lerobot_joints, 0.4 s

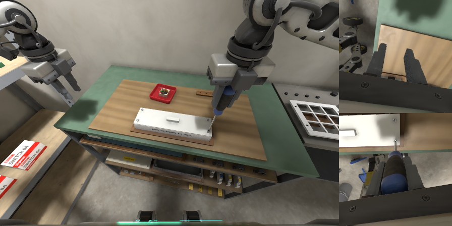R joints 94 44 -77 121 -79 102 -101, 352 -143 211, 0 0 -100, 0 -100 0, 29. L joints 113 63 -112 98 -80 87 112, 444 335 169, 0 0 -100, 98 -20 0, 32. Torso joints 461. Base. Head 0 50. Camera 117 0 449, 64 0 -77, 0 -100 0
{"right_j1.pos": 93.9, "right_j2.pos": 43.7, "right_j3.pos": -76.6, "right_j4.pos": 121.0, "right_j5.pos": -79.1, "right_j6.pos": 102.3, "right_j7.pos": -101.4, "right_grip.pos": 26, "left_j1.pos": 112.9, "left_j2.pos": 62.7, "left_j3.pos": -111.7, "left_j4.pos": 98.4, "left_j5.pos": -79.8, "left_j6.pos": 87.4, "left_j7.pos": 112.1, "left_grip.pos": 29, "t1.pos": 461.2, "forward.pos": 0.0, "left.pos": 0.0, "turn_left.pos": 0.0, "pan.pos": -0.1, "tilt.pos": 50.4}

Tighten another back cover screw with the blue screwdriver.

{"right_j1.pos": 92.0, "right_j2.pos": 43.5, "right_j3.pos": -75.0, "right_j4.pos": 121.2, "right_j5.pos": -80.1, "right_j6.pos": 103.2, "right_j7.pos": -145.5, "right_grip.pos": 0, "left_j1.pos": 112.9, "left_j2.pos": 62.8, "left_j3.pos": -111.7, "left_j4.pos": 98.4, "left_j5.pos": -79.8, "left_j6.pos": 87.4, "left_j7.pos": 112.1, "left_grip.pos": 29, "t1.pos": 461.3, "forward.pos": 0.0, "left.pos": 0.0, "turn_left.pos": 0.0, "pan.pos": 0.0, "tilt.pos": 50.3}
